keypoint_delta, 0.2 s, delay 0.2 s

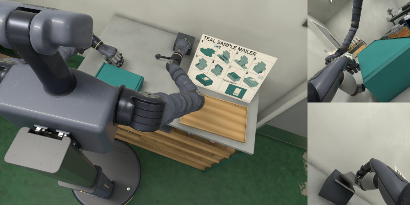R 266 902 882, 38 61 70, 20 -79 58, 0, tips 15 43 124, 20 54 125, 4 53 125, -12 48 121, -28 51 109. L -136 977 747, 44 87 -25, -76 50 42, 41, tips 15 -19 124, 21 -75 125, 3 -75 126, -13 -76 122, -28 -78 110. Base. Camera 1856, 8 88 46, 100 -10 0

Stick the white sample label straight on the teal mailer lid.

R466453438500501500500501500t501511495i500493497m500496498r500500500l500500500 L500500500503497498497502502t500500500i500500501m500500500r500500500l500500500 B500500500
